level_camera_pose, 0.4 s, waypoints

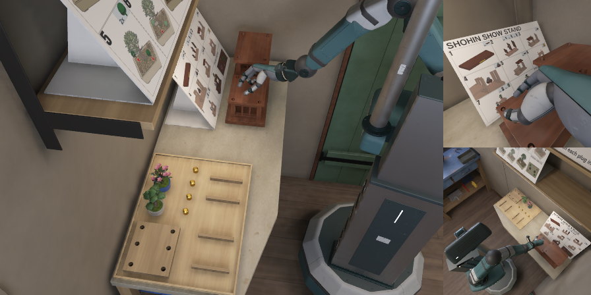R 76 994 1090, -69 65 -32, -42 0 91, 18, tips 15 24 124, 15 70 125, 6 43 74. Base. Camera 2010, 0 77 63, 100 0 0
R519749523431565468458500591018t500500500i500500500m500500500 B500500500

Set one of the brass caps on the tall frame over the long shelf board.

B474500500
